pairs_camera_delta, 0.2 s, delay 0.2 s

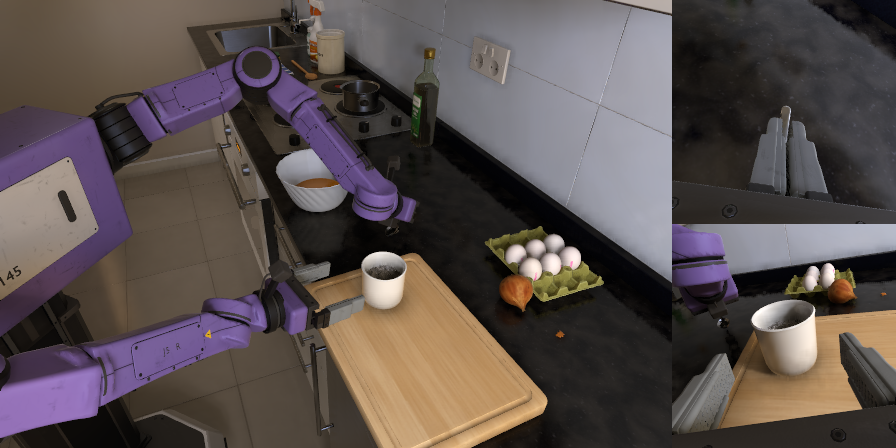R 6 108 808, 82 -20 54, 56 48 -68, 94. L 166 -30 1091, 44 10 89, 85 29 -45, 7. Camera 671, -2 -81 -59

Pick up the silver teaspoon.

R: position x=+0 y=+0 z=+0 | L: position x=-40 y=+23 z=+10 rotation rx=+0.0 ry=-6.7 rz=-4.5 grip=-3
